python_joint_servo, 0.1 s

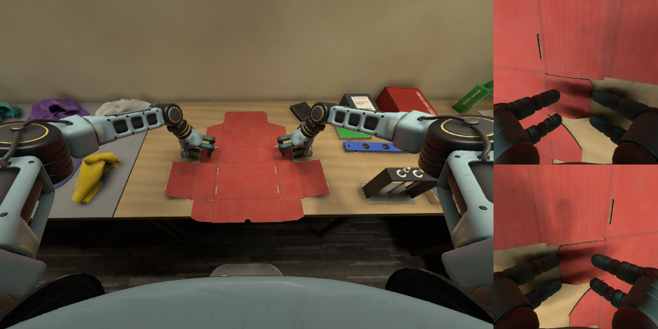R joints 83 34 -112 66 117 -55 -69, 558 -173 7, 0 34 -94, 0 94 34, 37, tips 19 -26 111, 19 26 111, -19 26 111, -19 -27 111. L joints 82 34 -110 66 114 -56 -67, 559 161 8, 0 -34 -94, 0 94 -34, 37, tips 19 27 111, 19 -26 111, -19 -26 110, -19 26 111. Torso joints 698. Base. Head -1 56. Camera 126 -1 585, 55 -1 -83, -1 -100 0
right.servo_j([1.455, 0.601, -1.962, 1.160, 2.036, -0.957, -1.206])
right.gripper.move(0.037)
right.move_thumb(0.019, -0.026, 0.111)
right.move_index(0.019, 0.026, 0.111)
right.move_middle(-0.019, 0.026, 0.111)
right.move_ring(-0.019, -0.027, 0.111)
left.servo_j([1.430, 0.586, -1.912, 1.160, 1.985, -0.970, -1.166])
left.gripper.move(0.037)
left.move_thumb(0.019, 0.027, 0.111)
left.move_index(0.019, -0.026, 0.111)
left.move_middle(-0.019, -0.026, 0.110)
left.move_ring(-0.019, 0.026, 0.111)
torso.move(0.698)
base.move(0.000, 0.000, 0.000)
head.move(-0.014, 0.980)

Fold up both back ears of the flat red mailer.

right.servo_j([1.451, 0.579, -1.961, 1.155, 2.029, -0.950, -1.186])
right.move_index(0.019, 0.027, 0.111)
right.move_middle(-0.019, 0.027, 0.111)
left.servo_j([1.428, 0.566, -1.914, 1.157, 1.980, -0.962, -1.146])
left.move_thumb(0.019, 0.027, 0.112)
left.move_index(0.019, -0.027, 0.111)
